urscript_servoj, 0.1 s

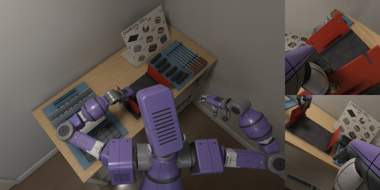R joints 119 105 -63 137 111 -73 2, 320 -292 252, 0 0 -100, 82 57 0, 96, tips 15 -12 123, 21 106 124, 4 106 125, -13 107 122. L joints 94 65 -66 126 71 -60 12, 471 157 124, 10 2 -99, -69 72 -5, 0, tips 15 -39 124, 24 -51 125, 6 -53 125, -10 -43 56. Torso joints 424. Base. Camera -72 115 1222, 46 -4 -89, -6 -100 1
servoj([2.0833, 1.8269, -1.0994, 2.3948, 1.9429, -1.2775, 0.0347]) # right
rq_move(0) # right
set_thumb([0.015, -0.012, 0.123]) # right
set_index([0.021, 0.106, 0.124]) # right
set_middle([0.004, 0.106, 0.125]) # right
set_ring([-0.013, 0.107, 0.122]) # right
servoj([1.6322, 1.1377, -1.1467, 2.1907, 1.2383, -1.0448, 0.2175]) # left
rq_move(255) # left
set_thumb([0.015, -0.039, 0.124]) # left
set_index([0.024, -0.051, 0.125]) # left
set_middle([0.006, -0.053, 0.125]) # left
set_ring([-0.010, -0.043, 0.056]) # left
set_torso([0.424])
set_base([0.000, 0.000, 0.0000])

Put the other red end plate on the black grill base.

servoj([2.0836, 1.8293, -1.1000, 2.3957, 1.9438, -1.2770, 0.0331]) # right
servoj([1.6372, 1.1375, -1.1438, 2.1933, 1.2425, -1.0502, 0.2191]) # left
set_thumb([0.019, -0.060, 0.115]) # left
set_index([0.021, -0.040, 0.121]) # left
set_middle([0.005, -0.044, 0.120]) # left
